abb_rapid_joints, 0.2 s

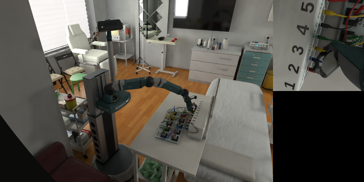R joints -39 75 43 36 150, 679 509 899, 44 75 -50, -3 -54 -84, 2, tips 18 34 107, 19 56 108, 6 44 65. Torso joints 697. Base. Camera 1025 -964 1915, -50 71 -49, 82 57 -3
MoveAbsJ [-39.1,75.3,42.9,36.2,150.0], vmax, fine, tool0;
g_MoveTo 1.7;
Set_thumb [18.3,33.6,107.2];
Set_index [18.8,56.2,108.4];
Set_middle [6.4,44.4,65.4];
Set_torso [696.6];
Set_base [0.0,0.0,0.0];

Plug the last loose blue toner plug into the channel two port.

MoveAbsJ [-39.1,75.6,42.8,35.6,150.1], vmax, fine, tool0;
g_MoveTo 7.0;
Set_thumb [17.3,30.6,107.2];
Set_index [17.8,63.2,107.4];
Set_middle [6.4,43.4,73.4];
